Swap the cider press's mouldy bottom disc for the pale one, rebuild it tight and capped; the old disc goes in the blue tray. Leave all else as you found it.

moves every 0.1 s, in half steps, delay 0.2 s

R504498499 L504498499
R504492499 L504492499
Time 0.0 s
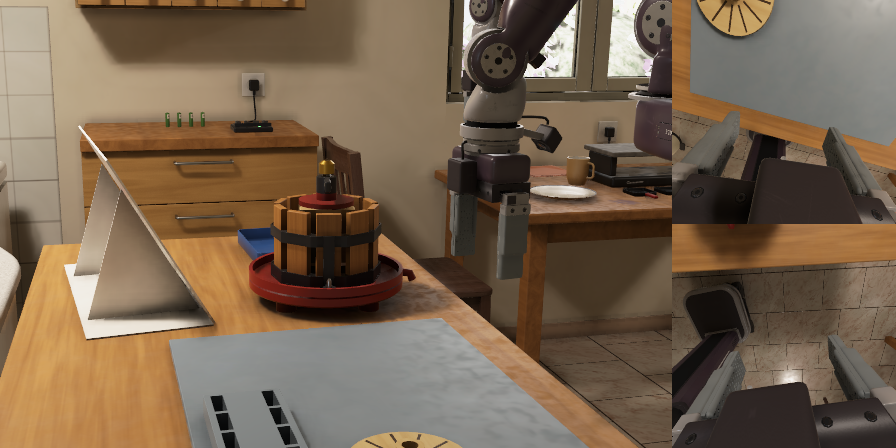C514 R567560644501600500464501593094e595447612 L543576496500600500464500593094e590467492

R502478499e500482500 L502478499e500482500
R502462499e498466501 L502462499e500466500
R504450499e500456500 L502452499e500456500
R504450499e501456497 L504450499e503454501
R504452499e500458500 L504454499e500456500
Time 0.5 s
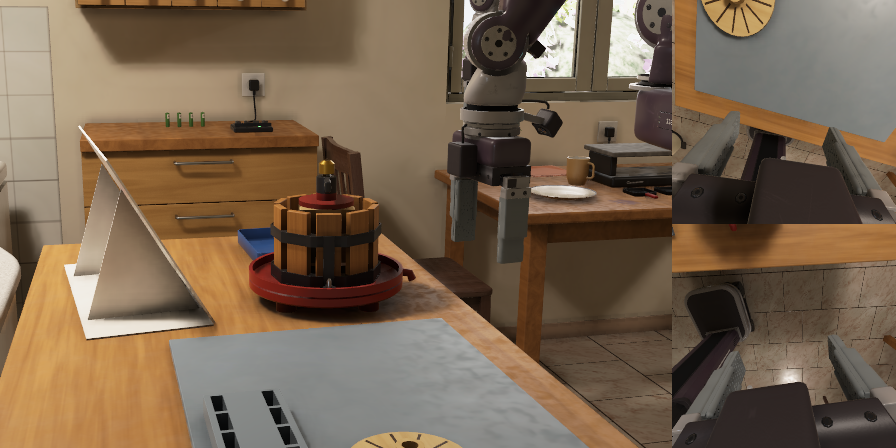C514 R567554644501600499464501593094e595443612 L543570496500600500464500593094e590463492

R504460499e497460503 L504462499e498462501
R502474499e494470508 L502474499e494472502
L502488499
hold
hold
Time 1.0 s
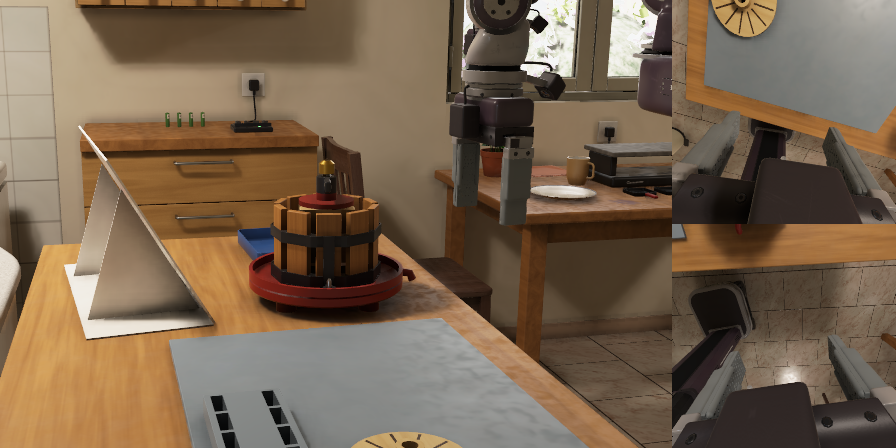C514 R567545644501600499464501593094e595432612 L543560496500600500464500593094e590452492

hold
hold
R501506491504508505460 L503494508500506500460
R497520486510516509500 L500492519500514500460
R494530483513522512500 L499492528501518502466
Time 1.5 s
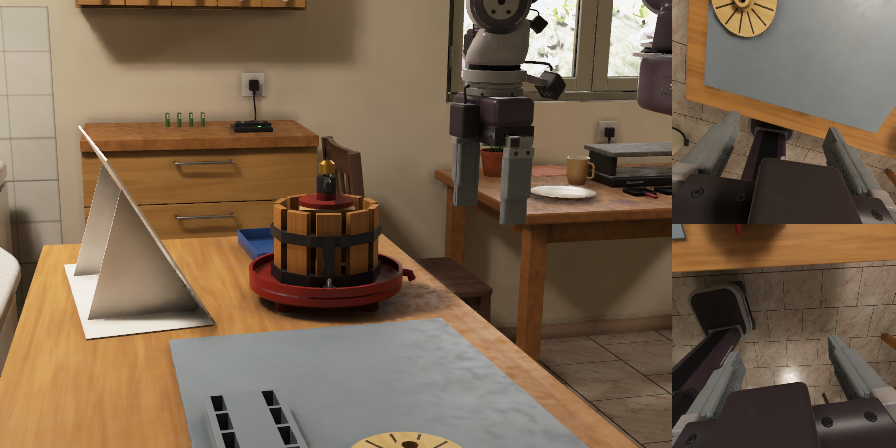C514 R567545644500600500465500594094e595431612 L543560496500600500464500593094e590452492

R493536479514526516500 L500492530501520502500
R492538477513528519500 L501492525500518500500
R492538477512528521500 L500492517500512500500
R491538476510528522500 L503496509
R491538476510528522500e481530500
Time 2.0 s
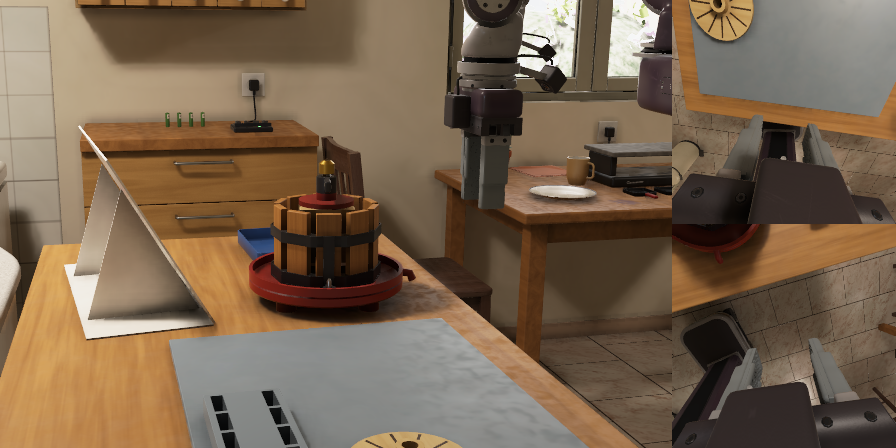C514 R565554640490599511485487598054e593434610 L542558503500600500479500598046e591451496

R491536474509528524500e473532503 L504498499
R491538474507526525500
R491538474506524528500
R491538476504524528500
R491538476502524529500
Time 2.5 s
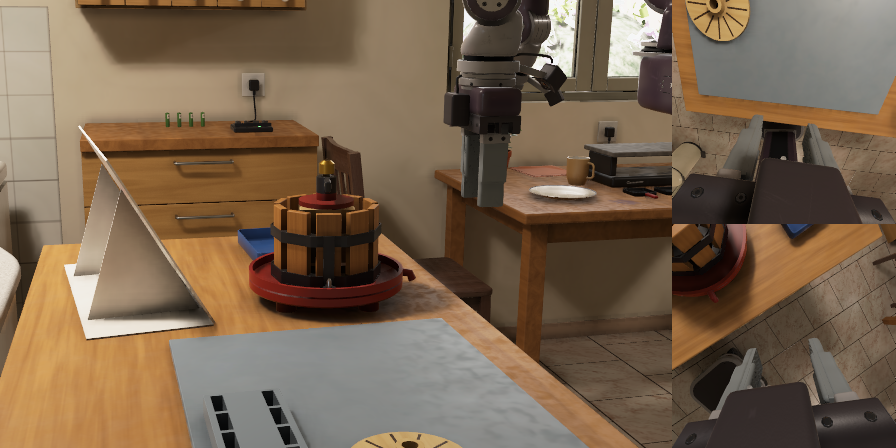C514 R562565634475594524514479597054e587442611 L543558504500600500481500598046e591451497

R491538474502524529500
R491536474500522530500
R491536474499520532500
R491536474497518533500
R491534476496518529500
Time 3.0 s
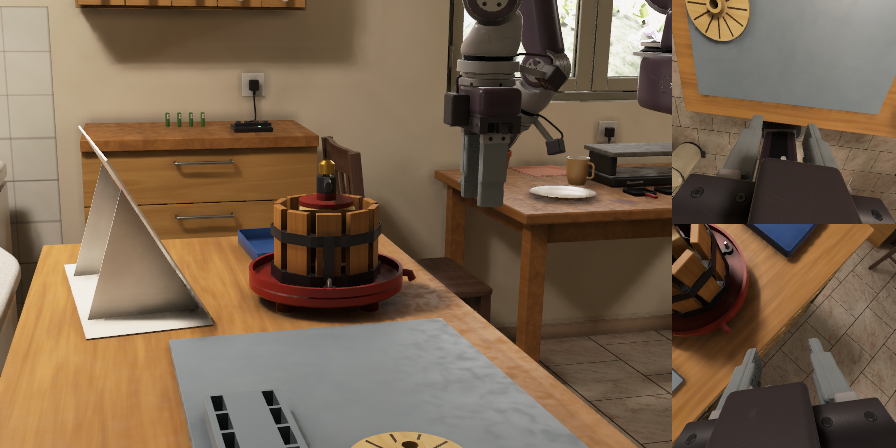C514 R559575627458584534541484590054e579457611 L543558504500600500481500598046e591451497

R493526481496514525500
R497518486496508518500
R501508491497504510500
hold
hold
